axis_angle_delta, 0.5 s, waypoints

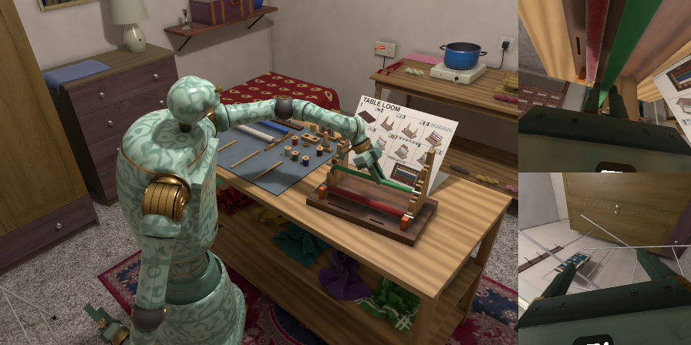R -229 -271 668, -80 45 40, -14 51 -85, 110. L 739 132 936, 49 -30 -82, 52 85 0, 17. Base. Camera 496 -1043 1767, -13 82 -56, 99 11 -7

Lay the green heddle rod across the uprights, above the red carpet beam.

right position: 0.0 0.0 0.0
left position: 0.0 0.1 -1.9; rotation: 0.93 0.30 0.21 0.1; gripper: 0.0
base: 0.0 0.0 0.0
